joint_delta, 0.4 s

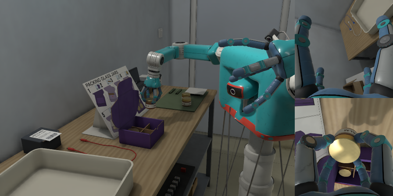R joints 57 76 -53 119 80 -89 -47, 420 -345 139, 13 -8 -99, -21 97 -11, 49, tips 0 -30 123, 32 0 123, 0 32 123, -30 0 123. L joints 9 71 53 129 -90 84 -92, 367 432 447, 89 -27 -37, -39 -86 -32, 126, tips 0 73 123, 73 0 123, 0 -73 123, -73 0 123. Torso joints 471. Base. Camera 629 925 584, -14 -94 -32, -99 16 -3

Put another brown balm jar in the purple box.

R586313462364463447539485t500512496i483500495m500482494r516500494
